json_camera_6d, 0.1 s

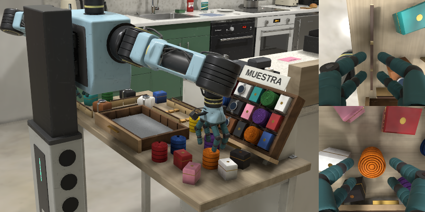R 173 124 1444, -1 95 32, -55 -27 79, 55, tips 19 -36 131, 19 35 131, -19 35 131, -19 -35 131. L -354 -56 1973, -1 95 32, 84 -16 52, 16, tips 19 16 131, 19 -16 131, -19 -16 131, -19 16 131. Base. Camera 662, 1 -95 -32
{"right": {"position": [0.173, 0.124, 1.444], "rotation": [-0.832, 0.168, -0.528, -0.554, -0.268, 0.788], "gripper": 0.055, "thumb": [0.019, -0.036, 0.131], "index": [0.019, 0.035, 0.131], "middle": [-0.019, 0.035, 0.131], "ring": [-0.019, -0.035, 0.131]}, "left": {"position": [-0.354, -0.056, 1.973], "rotation": [-0.541, -0.274, 0.795, 0.841, -0.162, 0.517], "gripper": 0.016, "thumb": [0.019, 0.016, 0.131], "index": [0.019, -0.016, 0.131], "middle": [-0.019, -0.016, 0.131], "ring": [-0.019, 0.016, 0.131]}, "base": [0.000, 0.000, 0.000]}

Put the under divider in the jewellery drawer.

{"right": {"position": [0.174, 0.124, 1.444], "rotation": [-0.832, 0.167, -0.528, -0.554, -0.268, 0.788], "gripper": 0.055, "thumb": [0.019, -0.036, 0.131], "index": [0.019, 0.036, 0.131], "middle": [-0.019, 0.036, 0.131], "ring": [-0.019, -0.036, 0.131]}, "left": {"position": [-0.353, -0.049, 1.975], "rotation": [-0.541, -0.273, 0.795, 0.841, -0.162, 0.516], "gripper": 0.017, "thumb": [0.019, 0.017, 0.131], "index": [0.019, -0.016, 0.131], "middle": [-0.019, -0.016, 0.131], "ring": [-0.019, 0.017, 0.131]}, "base": [0.000, 0.000, 0.000]}
